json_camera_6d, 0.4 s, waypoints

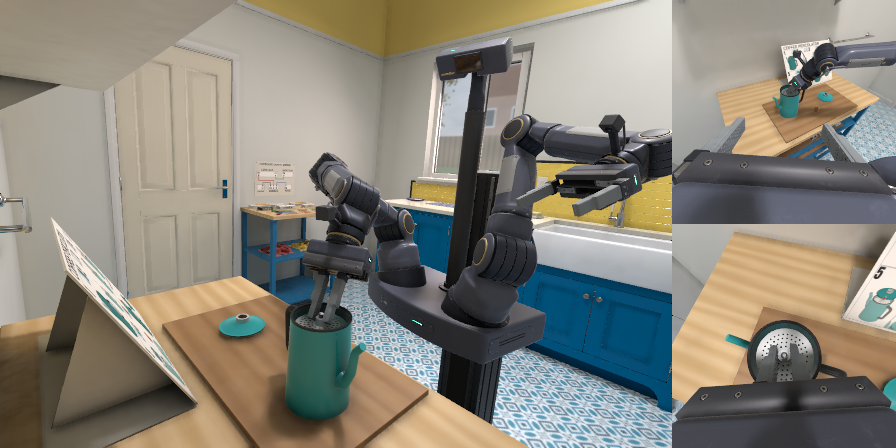R -24 149 542, -29 89 -36, -90 -12 41, 16. L 362 -33 559, -91 41 -12, -19 -14 97, 110. Base. Camera 409, 5 -98 -18
{"right": {"position": [-0.024, 0.149, 0.542], "rotation": [-0.319, -0.446, -0.836, -0.903, -0.124, 0.411], "gripper": 0.016}, "left": {"position": [0.362, -0.033, 0.559], "rotation": [-0.380, -0.902, -0.204, -0.189, -0.140, 0.972], "gripper": 0.110}, "base": [0.000, 0.000, 0.000]}

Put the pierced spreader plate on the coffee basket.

{"right": {"position": [-0.024, 0.150, 0.543], "rotation": [-0.319, -0.444, -0.837, -0.903, -0.125, 0.411], "gripper": 0.029}, "left": {"position": [0.362, -0.033, 0.558], "rotation": [-0.379, -0.903, -0.204, -0.189, -0.140, 0.972], "gripper": 0.110}, "base": [0.000, 0.000, 0.000]}
